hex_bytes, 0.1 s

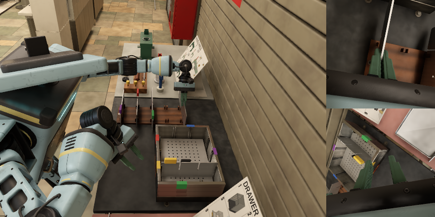R -44 646 546, 54 84 2, -58 38 -72, 33. L 172 817 1119, 2 88 -48, -100 0 -5, 3. Base. Camera 938, 4 61 79, 100 -7 0

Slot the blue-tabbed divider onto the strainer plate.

800800800800800800B3A8887FC70F800800800FFF800800800
